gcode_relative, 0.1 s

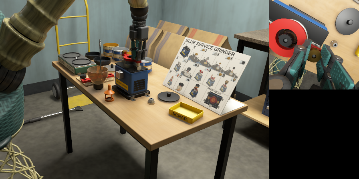R 732 -156 220, 0 -1 -100, 4 -100 1, 23. Base. Camera -153 -1059 611, 63 66 -41, 73 -68 2

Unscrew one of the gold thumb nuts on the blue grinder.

G91 G1 X0.0 Y0.0 Z0.0 A-0.1 B0.0 C12.8 S13.6
